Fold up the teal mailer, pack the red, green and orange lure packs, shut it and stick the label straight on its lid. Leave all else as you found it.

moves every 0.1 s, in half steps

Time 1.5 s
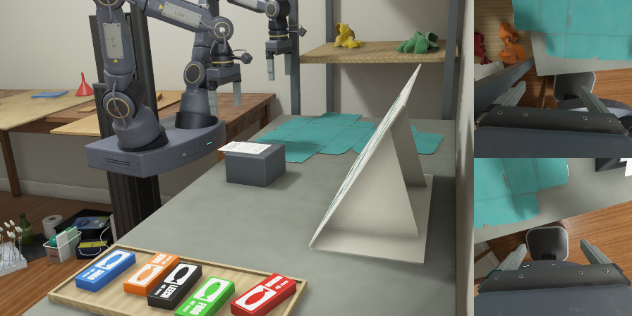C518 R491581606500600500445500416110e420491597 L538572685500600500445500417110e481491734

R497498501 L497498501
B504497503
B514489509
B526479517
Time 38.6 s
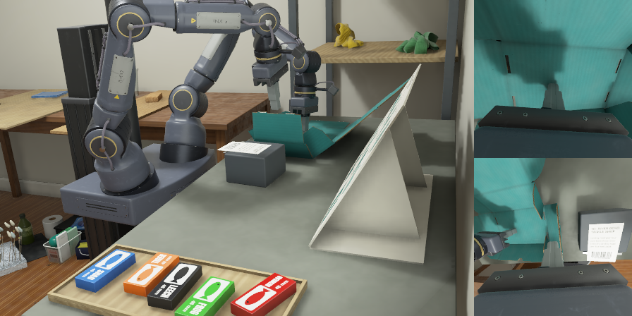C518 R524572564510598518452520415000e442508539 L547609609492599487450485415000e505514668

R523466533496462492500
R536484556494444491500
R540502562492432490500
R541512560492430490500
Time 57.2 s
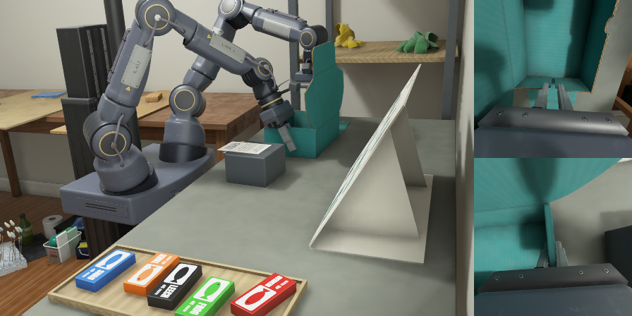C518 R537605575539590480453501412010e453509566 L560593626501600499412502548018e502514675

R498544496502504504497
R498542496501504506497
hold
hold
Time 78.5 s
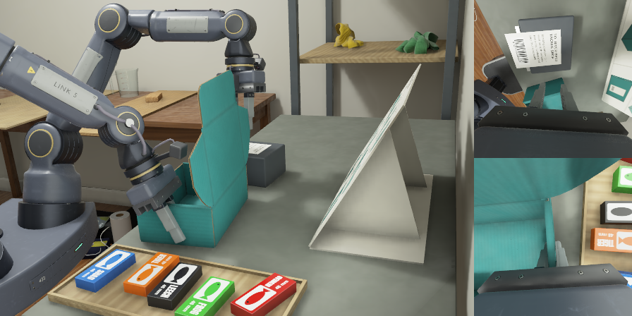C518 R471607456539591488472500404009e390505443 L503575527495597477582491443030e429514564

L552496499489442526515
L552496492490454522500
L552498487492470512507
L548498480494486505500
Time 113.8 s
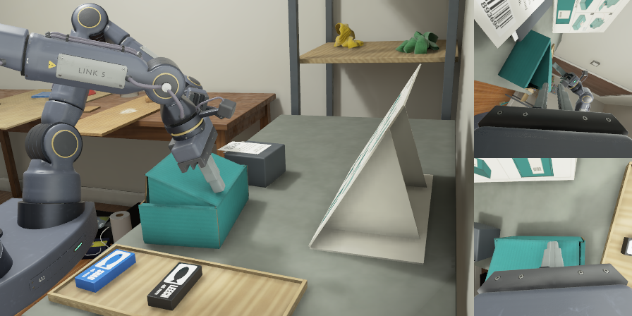C518 R490587466533593517482524405000e398510435 L477573523519522404534407485018e405514591

R493512500499504504500 L509484540501498503500
R494492498501512506500 L511490541498494511500
R492476497507536512500 L508494542496482534500
R488468497510560517500 L507494543495468557500
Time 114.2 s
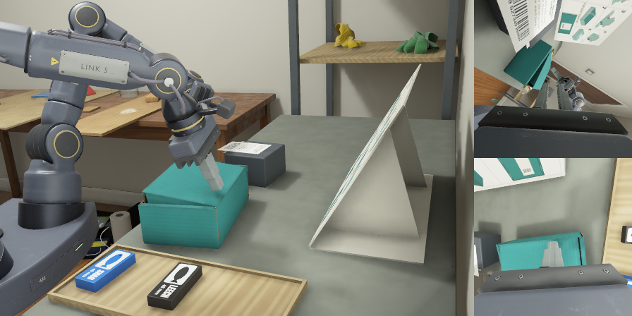C518 R489585465529595514463525411000e398510437 L480572532524525406552415491018e403512590

R479472495513570521500 L506494541494462566500
R473482494513570521500 L508496542494462566500
R470492494511570522500 L509498543494462569500
R468496493511572522500 L509496543493460570500
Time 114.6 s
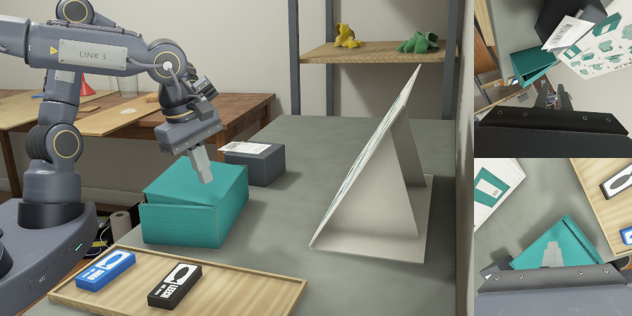C518 R484582464521597510424523439000e397508442 L482571541534534412583446511018e397508584

R467500492513572521500 L508496542494460569500
R466502493513572521500 L508496542493460570500
R466504493511572522500 L509496543493462570500
R468504493511568522500 L508496542494462569500
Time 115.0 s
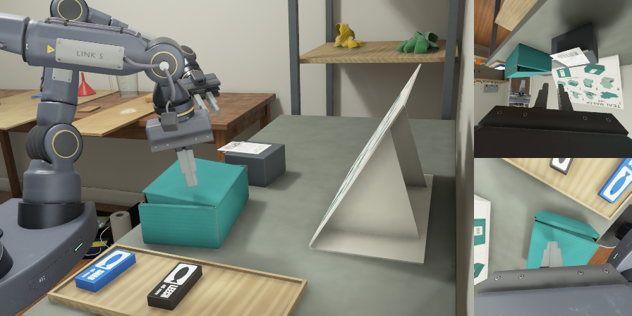C518 R477583463509599510401509496000e396507445 L484570551536551422591500542018e394506581

R467502492510560517500 L508496542494460569500
R468504493508548513500 L508496542494460569503
R476512496504528508500 L507496543493462570500
R487522498 L509496543493462570505
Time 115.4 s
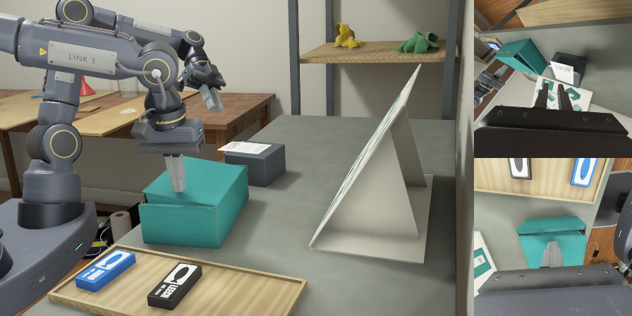C518 R472584462504599513403501525000e394506445 L486570560529563428568539562018e397507583

R492524502 L508496542494460569500
R494522501 L508498542495460567500e538524526
R496522499 L507498539494462566500
R496522499 L507498539493464563504
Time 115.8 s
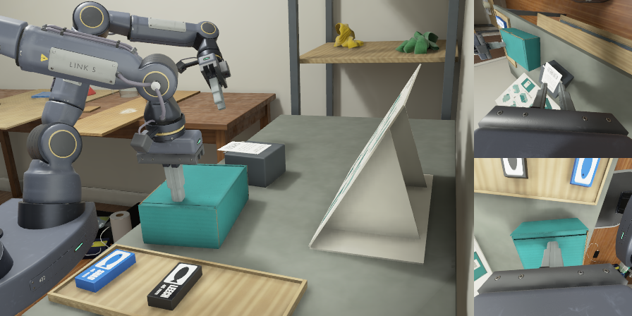C518 R471589462504599513403500525000e394507445 L488569569515571431520566573023e406512588

L508500534495468557500
L507504532495470553500
L505510521496476541500e548518490
L504516512499486526500e546504468
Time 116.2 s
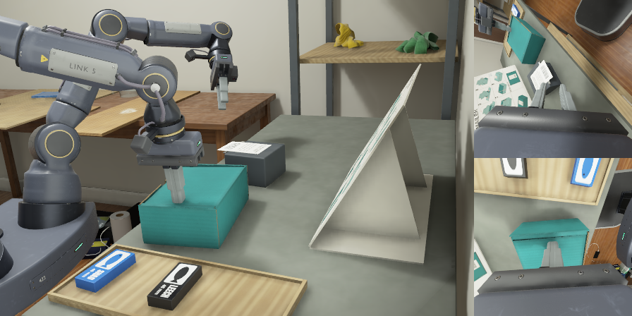C518 R471590462504599513403501525000e394507445 L490571576502572430478568570027e416517590

R497506501502500501500 L502514497499494512500e528498473
L498516492501498503503
L497516491
L498512492
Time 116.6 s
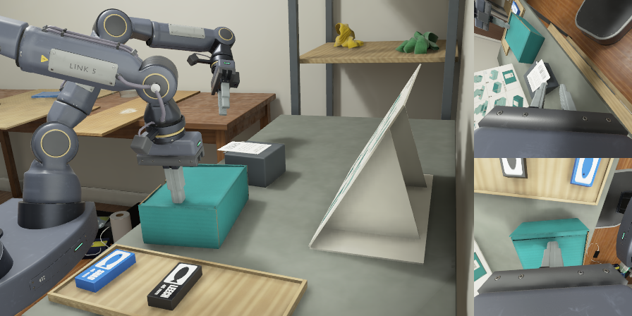C518 R471590462504599513403501525000e395507445 L491575575500572431472567569027e419517586

L498508492
L498506492
L499504494
hold
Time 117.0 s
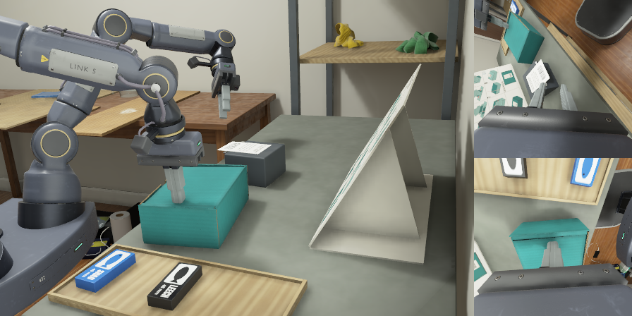C518 R471590462504599513403501525000e395507445 L491576574500572431473567569030e419517586

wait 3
L497498498
hold
L497498498
hold
hold
R497504501 L499512487481496496500
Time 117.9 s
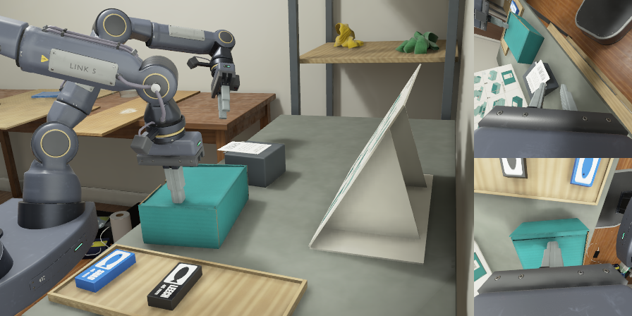C518 R471590462504599513403500525000e395507445 L491577574500572431473567569030e419517586

R497502501 L503526475460492492500
L505532472454490490500
L504530469454492490500
L502526465454492490500
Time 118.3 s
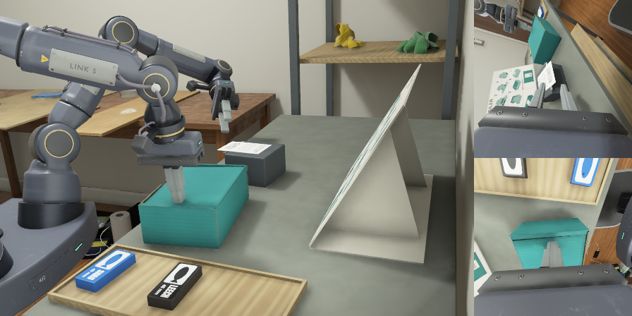C518 R471590462504599513403500525000e395507445 L492583568509546412474587543030e422522592

L504522462454492490500
L505516460461492493500
L505514457470494494500
L505510457483498496500
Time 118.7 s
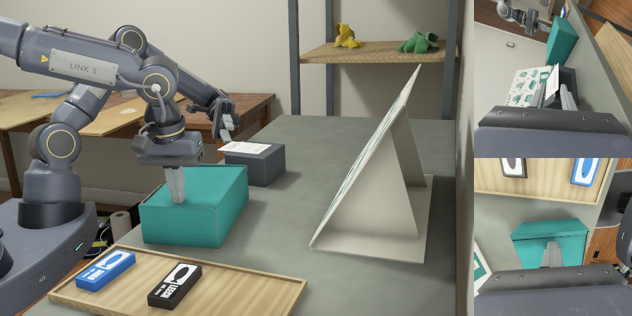C518 R471590462504599513403500525000e395507445 L493588558516516403479597513030e425528597

L505510460494500498492
L503506468
L501504477502500501470
hold
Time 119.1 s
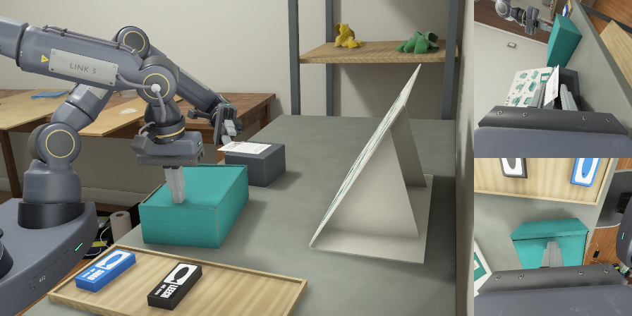C518 R471590462504599513403500525000e395507445 L494589553516515402479597512030e427529596

L498498496
hold
hold
hold
L498498499
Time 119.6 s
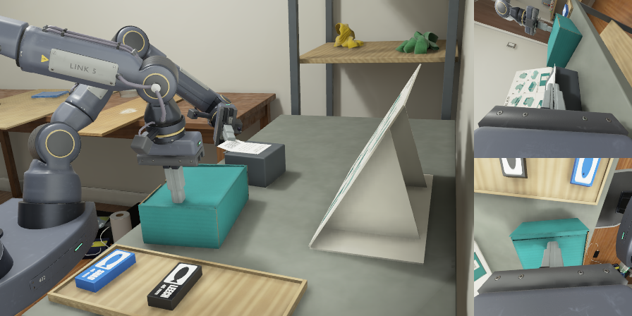C518 R471590462504599513403500525000e395507445 L494589552516515403478597512000e427529596

L501490498
L503478495
L510462492
L515450489
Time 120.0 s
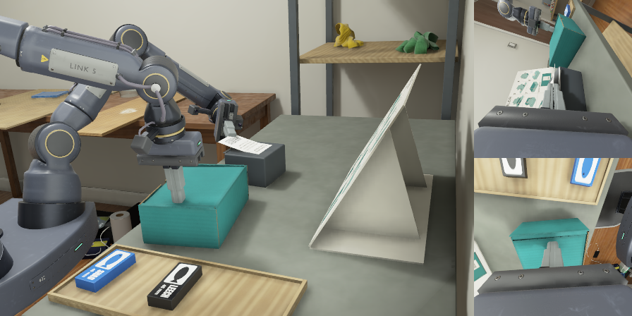C518 R471590462504599513403500525000e395507445 L496585552516516403478597512000e426527595

L519440486
L518434488
L506424499
L492418502
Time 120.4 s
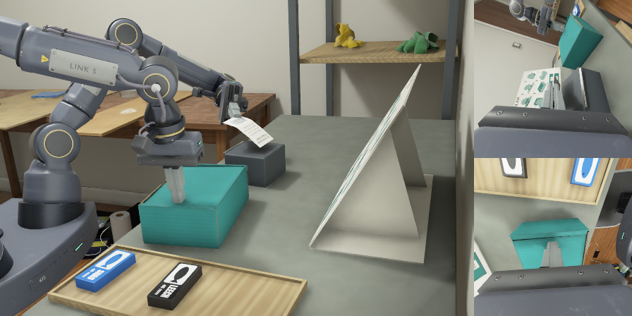C518 R471590462504599513403500525000e395507445 L499571550516516403478597512000e424523592

L478442458
L466476404500496500500
L463494377502490504500
R497502498 L462498375504484508500
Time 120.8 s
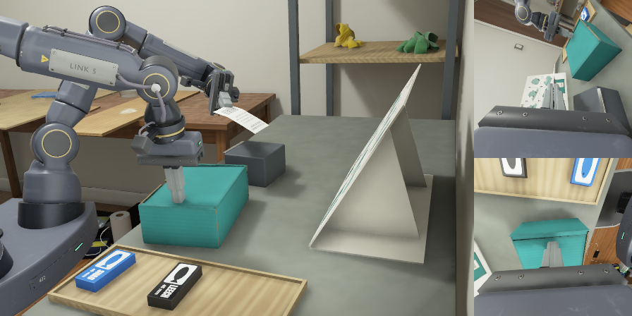C518 R471590462504599513403500525000e395507445 L493564534519516403477597512000e415514586

L464500376505482511500
L461500376507482512500
L457502379505482511500
L452506382505482511500
